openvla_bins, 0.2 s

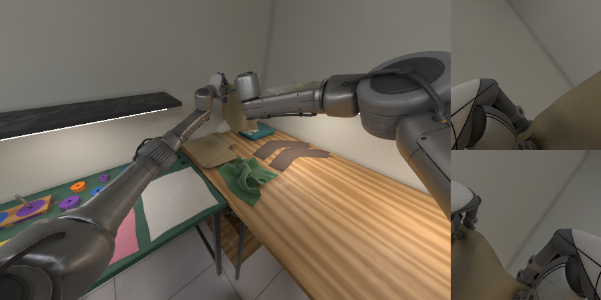R 111 -264 699, 18 22 96, 18 -97 19, 3, tips 16 38 135, 27 57 137, 7 57 138, -11 54 132. L 2 -352 829, 35 -11 93, -9 99 15, 3, tips 16 -38 135, 26 -57 137, 9 -59 139, -11 -54 133. Base. Head 15 33. Camera 497, 0 -84 -55

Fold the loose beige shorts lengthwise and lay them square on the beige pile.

122 127 138 128 128 128 0 128 128 128 128 128 128 128 128 128 128 128 128 122 126 139 126 127 127 0 128 128 128 128 128 128 128 128 128 128 128 128 128 128 128 128 128
